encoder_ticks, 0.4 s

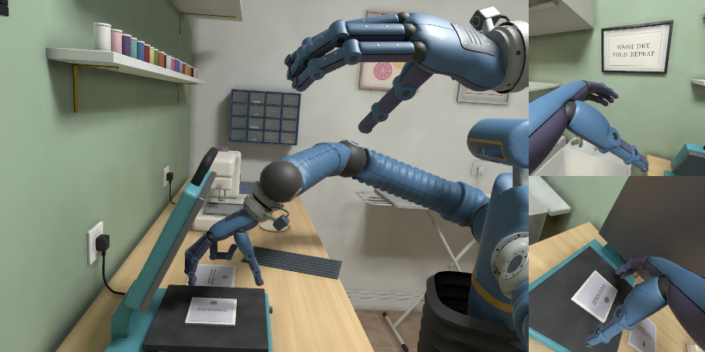R joints 119 -16 -92 70 -104 74 -111, 667 465 132, 1 0 -100, 93 36 0, 116, tips 15 -27 139, 23 111 142, 6 111 142, -9 31 73. L joints 36 79 48 113 63 -92 65, 436 722 511, 83 -18 -53, -45 -78 -43, 116, tips 15 27 139, 23 -111 142, 6 -111 142, -11 -111 137. Torso joints 223. Camera 368 1157 508, 31 -93 -20, -94 -33 6
3406,1865,1002,2844,863,2895,791,116,15,-27,139,23,111,142,6,111,142,-9,31,73,2459,2941,2598,3331,2766,997,2783,116,15,27,139,23,-111,142,6,-111,142,-11,-111,137,223

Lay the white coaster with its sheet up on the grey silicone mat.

3383,1853,981,2823,848,2876,792,114,15,-23,141,23,106,142,6,106,142,-9,31,71,2459,2941,2598,3331,2766,998,2783,116,15,27,139,23,-111,142,6,-111,142,-11,-111,137,223
